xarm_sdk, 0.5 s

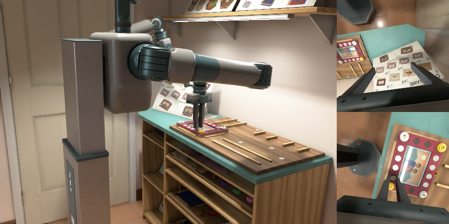R 461 46 65, 0 0 -100, 99 12 0, 21. L 525 465 314, 30 0 -95, 1 100 0, 128. Base. Camera -429 -1198 524, 48 84 -25, 87 -50 2
right.set_servo_cartesian([461.0, 46.2, 64.8, -179.9, -0.1, 96.7])
right.set_gripper_position(140)
left.set_servo_cartesian([524.9, 465.4, 313.5, -179.8, 17.3, 179.6])
left.set_gripper_position(850)
base.move(0.0, 0.0, 0.0)

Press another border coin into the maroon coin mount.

right.set_servo_cartesian([459.9, 46.4, 55.0, -179.9, -0.2, 95.5])
right.set_gripper_position(127)
left.set_servo_cartesian([525.0, 465.1, 313.6, -179.8, 17.3, 179.6])
base.move(0.1, 0.1, 0.0)
